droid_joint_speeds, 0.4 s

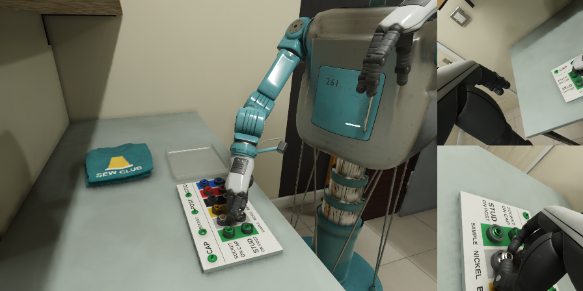R joints 44 2 -47 78 19 -65 14, 542 38 25, 2 2 -100, 83 55 3, 4, tips 18 32 107, 18 60 108, 7 43 68. L joints 90 55 -48 136 77 -109 70, 398 222 349, 0 0 -100, -100 0 0, 96, tips 15 12 123, 21 -106 124, 4 -106 125. Torso joints 326. Base. Camera 866 431 429, -51 -76 -41, -83 56 0

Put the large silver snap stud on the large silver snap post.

[-0.02, -0.01, -0.01, -0.05, -0.01, 0.06, -0.01, 0.99, 0.000, 0.000, 0.000, 0.000, 0.000, 0.000, 0.000, 0.000, 0.000, 0.00, 0.00, 0.00, 0.00, 0.00, 0.00, 0.00, 0.00, 0.000, 0.000, 0.000, 0.000, 0.000, 0.000, 0.000, 0.000, 0.000, 0.000, 0.000, 0.000, 0.000]
